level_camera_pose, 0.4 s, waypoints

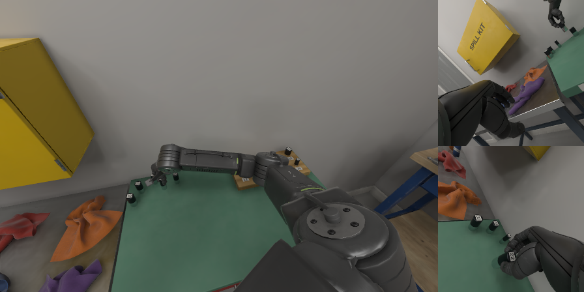R -217 515 407, 0 100 0, -71 -1 70, 15, tips 13 26 104, 20 53 105, 5 54 105, -8 35 47, -18 35 43. L -335 563 -89, -32 87 38, 56 50 -67, 39, tips 13 -14 105, 18 -66 105, 3 -65 105, -11 -65 102, -23 -67 92. Base. Head -40 40. Camera 1462, 0 64 77, 100 0 0
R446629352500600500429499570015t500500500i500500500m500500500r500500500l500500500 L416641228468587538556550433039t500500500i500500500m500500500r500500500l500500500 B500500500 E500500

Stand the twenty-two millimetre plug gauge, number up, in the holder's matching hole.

R482628372501600500464501593001t501513496i499494498m500494498r500499501 L416641228468587538555550433039
